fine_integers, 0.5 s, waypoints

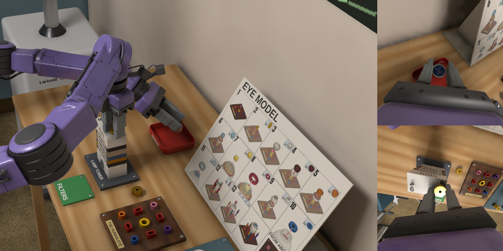R 552 -53 159, 0 0 -100, 41 -91 0, 29. L 761 34 70, 65 -49 -58, -60 -80 1, 34. Camera 229 -1090 998, 36 71 -60, 91 -41 6
55157,-5307,15914,30722,6564,65,2853,76134,3379,7041,24270,-8047,12499,3444

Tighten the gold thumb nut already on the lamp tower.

57685,-4199,15983,30728,6574,18,2832,76022,3433,7135,24270,-8045,12513,2805
